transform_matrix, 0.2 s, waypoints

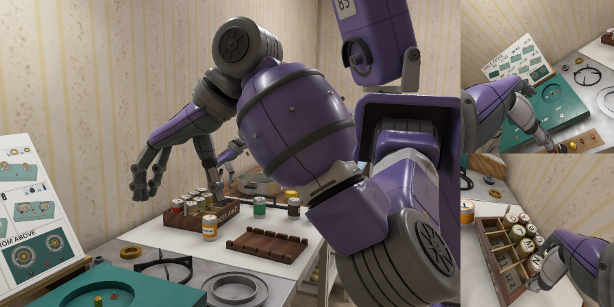R 627 -296 947, 0 0 -100, 88 48 0, 37, tips 15 11 124, 15 83 125, 7 43 74, -10 40 66. L 370 443 1145, 0 0 -100, -100 0 0, 96, tips 15 12 123, 21 -106 124, 4 -106 125, -13 -107 122. Base. Camera 124 882 1292, 36 -92 -17, -93 -36 -1
right matrix: -0.479 0.878 -0.004 0.627 0.878 0.479 0.001 -0.296 0.003 -0.003 -1.000 0.947; gripper: 0.037; thumb: 0.015 0.011 0.124; index: 0.015 0.083 0.125; middle: 0.007 0.043 0.074; ring: -0.010 0.040 0.066
left matrix: -0.001 -1.000 0.002 0.370 -1.000 0.001 -0.001 0.443 0.001 -0.002 -1.000 1.145; gripper: 0.096; thumb: 0.015 0.012 0.123; index: 0.021 -0.106 0.124; middle: 0.004 -0.106 0.125; ring: -0.013 -0.107 0.122
base: 0.000 0.000 0.000

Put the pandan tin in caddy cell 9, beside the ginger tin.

right matrix: -0.360 0.933 -0.003 0.581 0.933 0.360 0.002 -0.297 0.003 -0.002 -1.000 0.954
left matrix: 0.000 -1.000 0.003 0.370 -1.000 0.000 0.000 0.443 0.000 -0.003 -1.000 1.146
